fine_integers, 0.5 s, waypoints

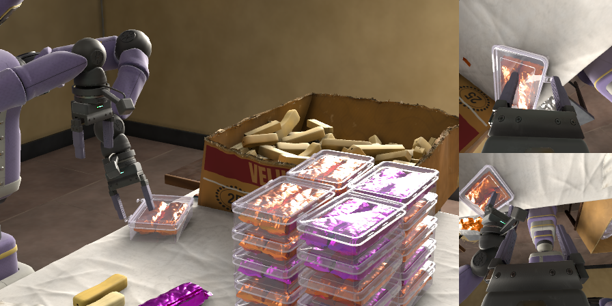R 381 19 975, 0 0 -100, 0 -100 0, 68. L 385 127 809, 39 -5 -92, -84 -43 -33, 56. Camera 1380 -1006 1415, -53 79 -31, 83 55 -1
38144,1931,97484,31395,-14,-23,6800,38455,12659,80909,-24642,15629,-5397,5570

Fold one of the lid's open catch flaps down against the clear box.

38097,1911,97504,31406,-14,-9,6800,38467,12761,79352,-24654,15615,-5402,3771
